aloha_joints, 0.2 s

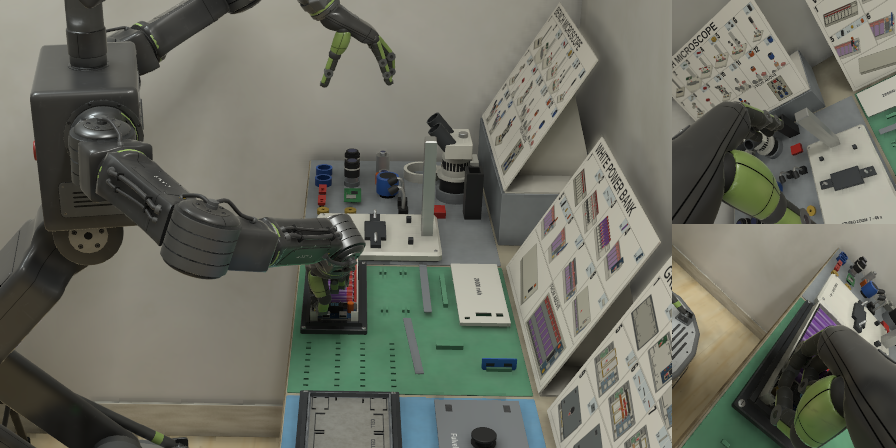R joints 88 69 -109 111 122 -47 -68, 374 -220 810, 1 7 -100, 2 100 7, 0, tips 17 39 106, 20 51 107, 7 44 69, -10 41 61, -22 40 55. L joints 113 28 -81 101 78 -95 71, 490 67 1117, 0 0 -100, -100 0 0, 96, tips 15 12 123, 21 -106 124, 4 -106 125, -13 -107 122, -28 -104 102. Torso joints 353. Base. Camera 112 -1842 1743, 16 89 -43, 98 -17 1
[1.973, 0.495, -1.406, 1.755, 1.368, -1.656, 1.235, 1.00, 0.015, 0.012, 0.123, 0.021, -0.106, 0.124, 0.004, -0.106, 0.125, -0.013, -0.107, 0.122, -0.028, -0.104, 0.102, 1.527, 1.212, -1.903, 1.929, 2.122, -0.814, -1.194, 0.00, 0.017, 0.039, 0.106, 0.020, 0.051, 0.107, 0.007, 0.044, 0.069, -0.010, 0.041, 0.061, -0.022, 0.040, 0.055, 0.353, 0.000, 0.000, 0.000]

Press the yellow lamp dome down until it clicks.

[1.972, 0.493, -1.407, 1.751, 1.367, -1.655, 1.233, 1.00, 0.015, 0.012, 0.123, 0.021, -0.106, 0.124, 0.004, -0.106, 0.125, -0.013, -0.107, 0.122, -0.028, -0.104, 0.102, 1.510, 1.207, -1.906, 1.919, 2.122, -0.804, -1.208, 0.00, 0.018, 0.044, 0.104, 0.021, 0.046, 0.105, 0.007, 0.044, 0.067, -0.010, 0.041, 0.060, -0.021, 0.040, 0.054, 0.353, 0.000, 0.000, 0.000]
